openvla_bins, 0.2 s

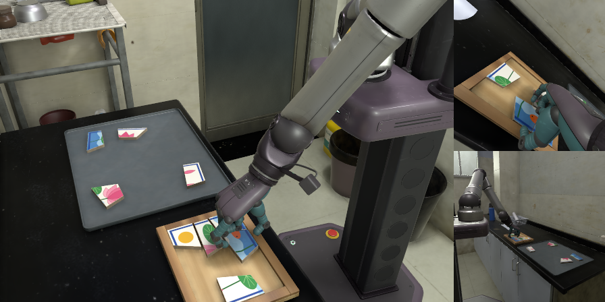R 27 173 813, 3 82 57, -90 28 -34, 36, tips 15 12 112, 16 81 114, 6 44 72, -10 41 64, -22 40 57. Base. Camera 623, -1 -83 -56

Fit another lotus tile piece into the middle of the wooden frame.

128 128 128 128 128 128 96 128 128 128 128 128 128 128 127 129 128 128 129 128 128 128 128 128 128
